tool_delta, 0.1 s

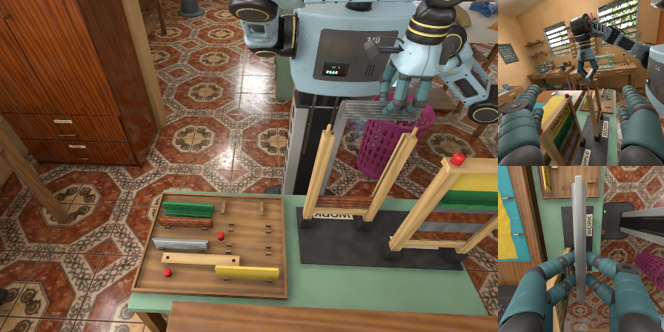R 290 335 481, 0 100 -3, 5 3 100, 7, tips 19 -12 129, 19 11 129, -19 11 129, -19 -11 130. L 598 261 549, -95 7 -31, -29 22 93, 112, tips 19 66 131, 19 -66 131, -19 -66 131, -19 66 131. Base. Camera 1556, 1 73 69, 100 -1 0

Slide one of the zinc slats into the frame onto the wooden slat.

R500501516501500499493t500522488i500465475m500465474r500536474 B500500500
